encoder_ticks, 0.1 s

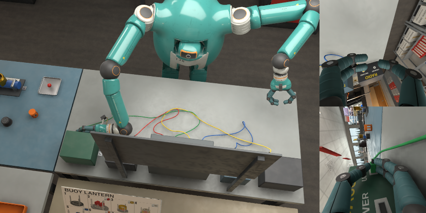R joints 94 47 -128 68 55 -96 -36, 538 -539 47, 4 -98 -17, 0 17 -99, 7, tips 0 -12 145, 12 10 146, -12 14 147. L joints 98 116 -94 136 65 -64 -52, 392 449 141, 48 25 -84, 13 93 34, 20, tips 0 19 130, 12 -18 131, -12 -18 131. Torso joints 470. Base. Camera 1082 -110 1469, -44 -2 -90, -4 100 -1
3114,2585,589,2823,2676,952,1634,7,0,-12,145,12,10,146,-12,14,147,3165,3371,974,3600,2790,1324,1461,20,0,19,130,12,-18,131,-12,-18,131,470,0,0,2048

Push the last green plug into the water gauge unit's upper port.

3114,2585,589,2825,2673,954,1636,19,0,-19,146,12,18,147,-12,18,147,3165,3371,974,3600,2790,1324,1461,21,0,20,129,12,-19,131,-12,-19,131,470,0,0,2048
